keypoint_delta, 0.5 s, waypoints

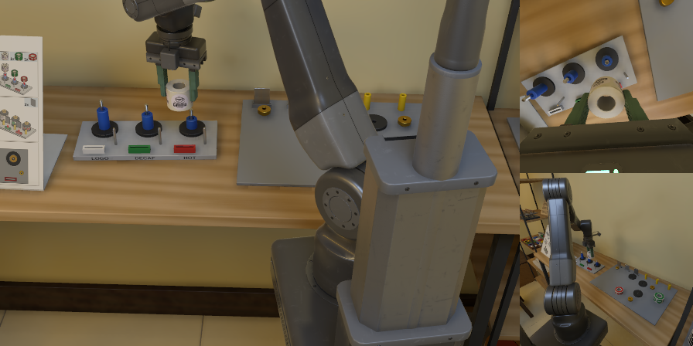R -156 838 1317, 0 100 -1, 96 0 -28, 53. Base. Camera 975, 1 62 78, 100 -1 0

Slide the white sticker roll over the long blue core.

R327501533509500502488501500 B500500500
